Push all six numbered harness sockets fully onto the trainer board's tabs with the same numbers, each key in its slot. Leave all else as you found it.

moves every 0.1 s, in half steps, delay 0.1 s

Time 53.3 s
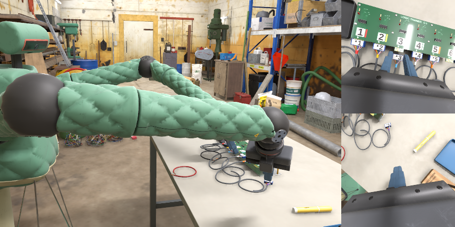C514 R572595436523586545589500455000e438528373 L573618543548587512523501403029e465533629

L510496503
L512496504
L513494506501500496500e510516478
L518494507e510512475
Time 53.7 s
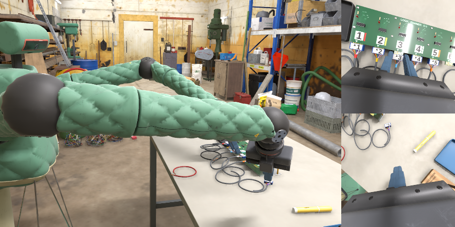C514 R572595436523586545589500455000e438528373 L575618544547588511523500403029e465535628

R499496502 L518494507e509516479
L513494506499500494500
L511494506
L505494504500500497500
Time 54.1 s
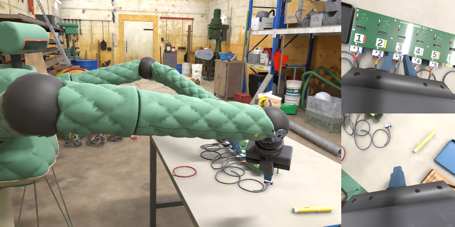C514 R572595436523586545589500455000e438528373 L576618544547587511523500403029e466534627

L497494503
L496494502498500499500
hold
hold
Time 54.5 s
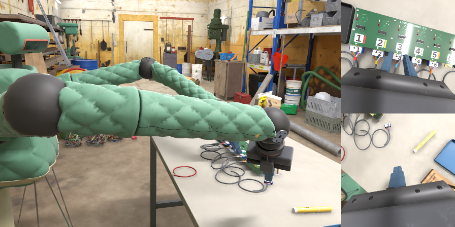C514 R572596436522586545589501455000e438528373 L576618544547587511523500403029e465534628

hold
hold
hold
R505500522500500500536 L496494502500500500510
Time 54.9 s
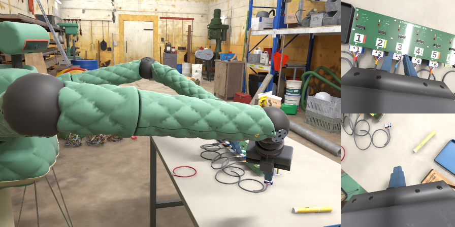C514 R572595436523586545589500455000e438528373 L576618544547587511523499403029e465534628

R514506547 L496492502500500500507
R522512572 L496480502
R529514585 L496466502
R534518599 L497458500
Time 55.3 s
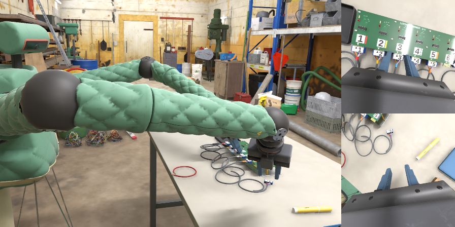C514 R576598447522586545589501455036e444527378 L576616544547587511523499403036e465534628

R539520605498500499500 L499450502e501492486
R537522607 L498434506e498480486
R538524610 L494418513
R536528606 L490420538
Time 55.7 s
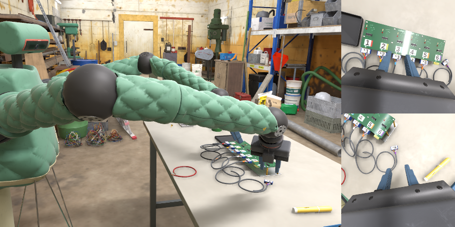C514 R585604469522587545589500455036e457525392 L576604545547587511523499403036e463528629

R534538602 L486430566
R527550578e562522586 L484452590e476490555
R517558549e548510577 L482480596e476498558
R507554526e537508563 L483490591
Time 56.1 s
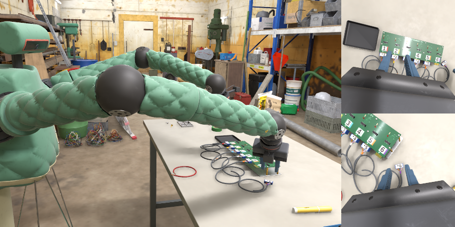C514 R592614488522587545589500455036e469527408 L573592560547587511523499403036e458521639

R501538508e527516543 L484496574
R497520500 L486498558
L490498541
L495496522
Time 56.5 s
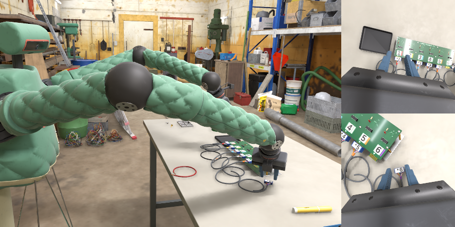C514 R593622490523586545589500455036e472526415 L571592575547587511523499403036e452520652

L497496507
hold
R499496502
hold
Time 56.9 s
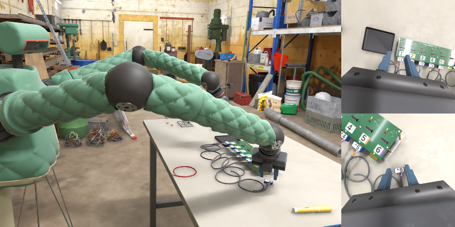C514 R593622490523586545589500455036e472526415 L571592576547587511523499403036e451520654

L497496503
R497500500
R498510499497500500500e520518526
R498516499e521514532 L497498500
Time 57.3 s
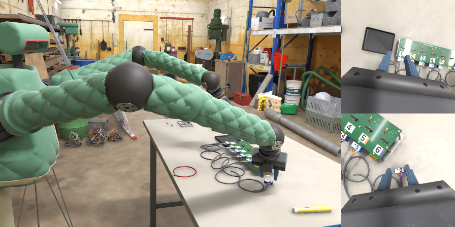C514 R593622490523587545589500455036e472526415 L571592576547587511523499403036e451520654

R499514502e520516529
R499512502e518520525
R499506502e518522522
R497502500e516522518
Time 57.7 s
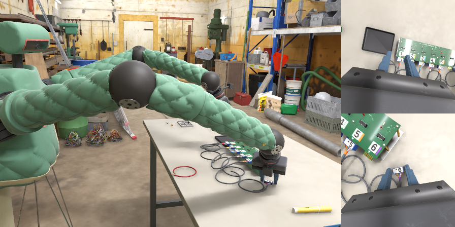C514 R593626490522587544589500455036e473525418 L571592576547587511523499403036e451520654

Re515520517
hold
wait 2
R496496502500500500464
hold
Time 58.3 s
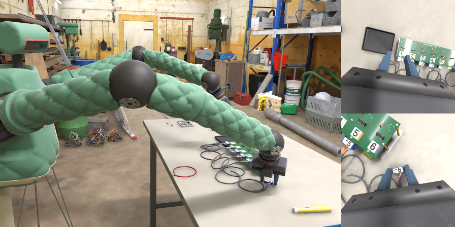C514 R593627490522587544589500455036e474525419 L571592576547587511523499403036e451520654

hold
hold
hold
hold
R499484502
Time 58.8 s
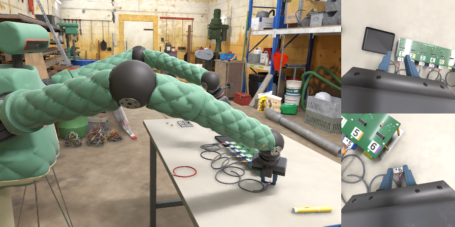C514 R593627490522587544589500455030e474525419 L571592576547587511523499403036e451520654

R499464502e507520501
R497436500e501522486
R497414497e497510488
R497392500500510500500e492494491
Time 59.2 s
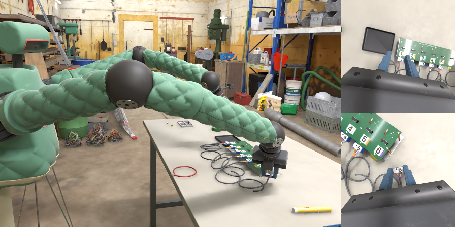C514 R593618490522587544589500455030e472524416 L571592576547588511523499403036e451520654

R497380503500528500500e488466503
R491376511500544500500e478426521
R473382527500554500500e471392546
R457408540500556500500e471394556
